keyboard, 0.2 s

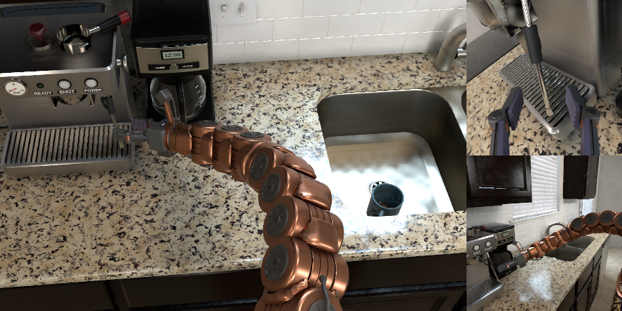R -244 1004 872, -85 30 44, 52 34 78, 53. Camera 1139, 0 78 62, 100 0 0

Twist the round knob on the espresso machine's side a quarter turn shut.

> d19 r14 s2 k2 q1 j7
